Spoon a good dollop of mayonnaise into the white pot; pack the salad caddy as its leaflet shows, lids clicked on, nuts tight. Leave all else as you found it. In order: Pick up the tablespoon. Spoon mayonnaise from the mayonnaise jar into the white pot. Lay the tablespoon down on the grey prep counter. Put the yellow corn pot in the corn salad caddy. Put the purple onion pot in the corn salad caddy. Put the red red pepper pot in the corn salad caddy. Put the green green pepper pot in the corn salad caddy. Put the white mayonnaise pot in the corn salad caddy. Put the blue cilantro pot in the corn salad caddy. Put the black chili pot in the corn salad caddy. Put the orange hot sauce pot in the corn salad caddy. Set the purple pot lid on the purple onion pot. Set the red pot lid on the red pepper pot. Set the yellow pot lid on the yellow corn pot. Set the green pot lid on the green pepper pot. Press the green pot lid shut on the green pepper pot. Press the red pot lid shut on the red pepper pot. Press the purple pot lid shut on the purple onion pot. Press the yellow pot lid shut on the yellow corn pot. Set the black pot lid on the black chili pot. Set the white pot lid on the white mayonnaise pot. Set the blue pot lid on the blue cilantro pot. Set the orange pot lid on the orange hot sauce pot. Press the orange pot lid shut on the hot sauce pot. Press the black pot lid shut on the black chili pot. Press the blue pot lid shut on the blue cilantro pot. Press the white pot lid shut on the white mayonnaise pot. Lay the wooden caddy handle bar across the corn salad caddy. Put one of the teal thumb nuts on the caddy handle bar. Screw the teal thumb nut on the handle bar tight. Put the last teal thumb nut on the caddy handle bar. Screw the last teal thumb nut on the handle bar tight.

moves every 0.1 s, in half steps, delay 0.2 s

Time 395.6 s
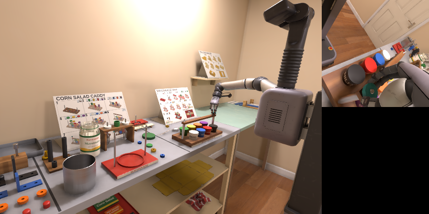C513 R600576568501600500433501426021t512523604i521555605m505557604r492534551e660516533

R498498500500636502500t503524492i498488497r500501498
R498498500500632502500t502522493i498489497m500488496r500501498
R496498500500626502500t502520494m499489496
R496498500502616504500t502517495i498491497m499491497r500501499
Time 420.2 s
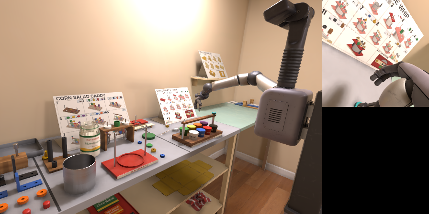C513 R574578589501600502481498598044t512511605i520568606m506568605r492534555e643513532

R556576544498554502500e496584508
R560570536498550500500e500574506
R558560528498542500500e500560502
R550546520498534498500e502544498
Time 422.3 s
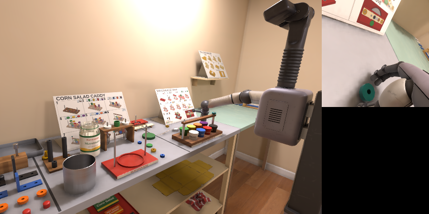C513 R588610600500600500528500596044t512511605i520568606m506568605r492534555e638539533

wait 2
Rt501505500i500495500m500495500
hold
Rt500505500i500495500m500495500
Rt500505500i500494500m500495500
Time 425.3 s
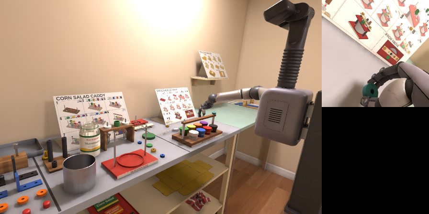C513 R585595598500600500458500591021t513522604i520555606m505557605r492535547e656531535

R494470490500450500500e516506498
R494472488500450500500
R496472486500450500500
R496472484500448500500
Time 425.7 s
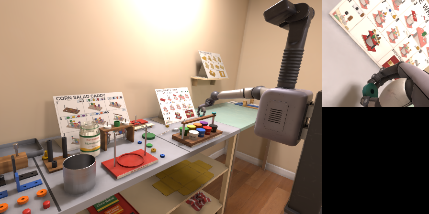C513 R584590597500600500434500575021t513522604i520555606m505557605r492536547e658531535

R498472482500448500500
R498472480502448500500
R500472478502448500500
R502472474500448500500
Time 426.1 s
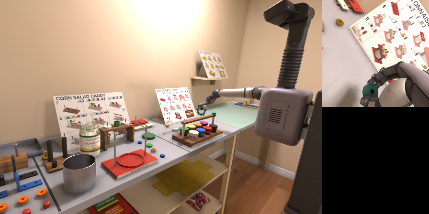C513 R583586594500600500416500554021t513522604i520555606m505557605r492536547e659531535

R502470472500448500500
R504470470500450500500
R504470468500450500500
R506470466500450500500
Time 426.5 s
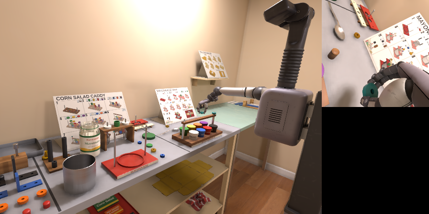C513 R584582591500600500404500527021t513522604i520555606m505557605r492536547e659531535

R506472464500448500500
R508472462500448502500t500521493r499501500
R510472460500448502500
R510470456500450500500
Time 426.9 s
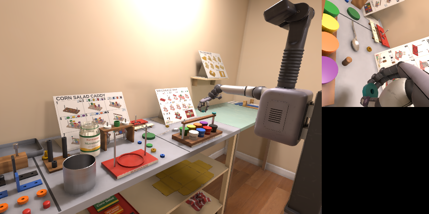C513 R585577586500600500400500500021t513522604i520555606m505557605r492536547e658531535

R512470456500450500500e500500502
R512472454500450500500e496500502
R512474454500448500500e496500500
R512472454500448500500e494496500
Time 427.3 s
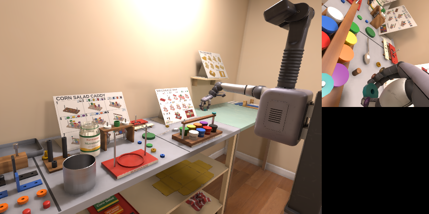C513 R586573579499600500404499472021t511522604i520555606m505557605r491537547e658530535

R512472456500448500500e492496500
R512472456500450500500
R512472456500450500500
R512472454500450498500
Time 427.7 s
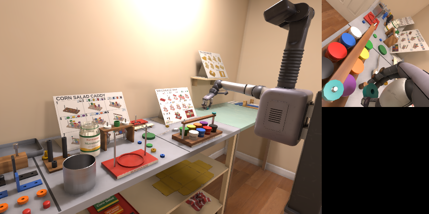C513 R588569572499600500416499445021t511522604i520555606m505557605r491537547e657530535

R510472454500450500500t503520494
R510472456500450500500
R510474460500454500500
R510478466500462500500
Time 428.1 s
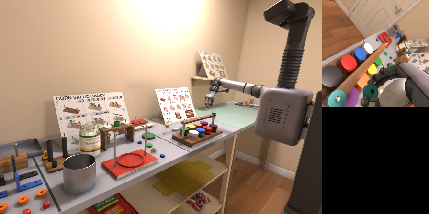C513 R590565565499600500435499424021t512522604i520555606m505557605r491537547e656528535

R508484474500472500500
R504488482
R502494490500492498500
hold
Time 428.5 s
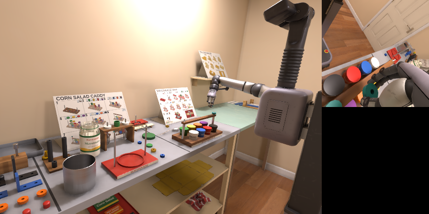C513 R592561560499600500452499412021t512522604i520555606m505556605r491537547e655527535

hold
hold
hold
B500505500
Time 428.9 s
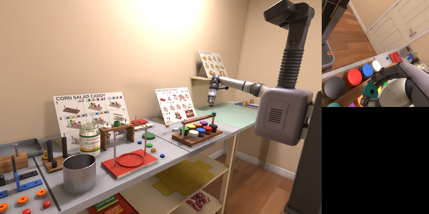C513 R592561560500600499454499411021t512522604i520555606m505556605r491537547e655527535

B500515500
B500528501
B500539501
B501549501
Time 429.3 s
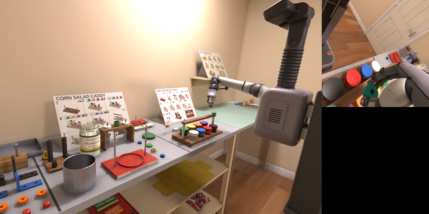C513 R588562557500600499453499411021t512522605i520555606m505556605r491537547e651527531

B501557501
B501563502
B500566502
B500566502
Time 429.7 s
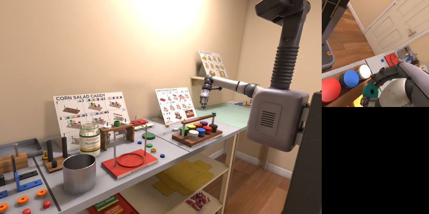C513 R567561538500600499454499411021t512522605i520555606m505556605r491537547e633527515

B500564501
B501559501
B501553501
B501544501
